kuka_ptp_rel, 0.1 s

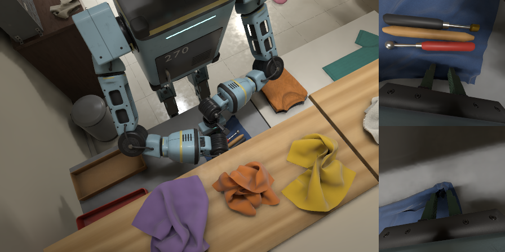R joints 58 18 -75 85 30 -78 66, 490 -65 22, 35 -1 -94, 0 -100 1, 22. L joints 49 12 -83 102 25 -93 83, 321 -16 15, 24 0 -97, -1 -100 0, 30. Torso joints 498. Base. Camera 610 -234 1045, -35 13 -93, 47 88 -6

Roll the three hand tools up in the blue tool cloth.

R: GRIP(18.2)
